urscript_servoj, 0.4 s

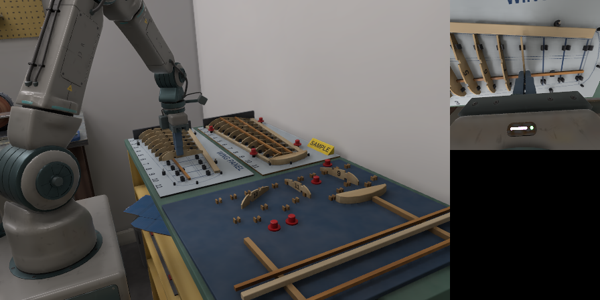R joints -32 24 12 113 -7 44 49, 395 310 43, 0 0 -100, 0 -100 0, 2. Torso joints 511. Base. Camera 161 -662 387, 34 88 -34, 92 -39 -7
servoj([-0.5667, 0.4220, 0.2179, 1.9659, -0.1272, 0.7655, 0.8581])
rq_move(251)
set_torso([0.511])
set_base([0.000, 0.000, 0.0000])

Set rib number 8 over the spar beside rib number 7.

servoj([-0.5713, 0.4442, 0.2124, 1.9741, -0.1346, 0.7350, 0.8635])
rq_move(255)
set_base([0.000, 0.000, 0.0001])
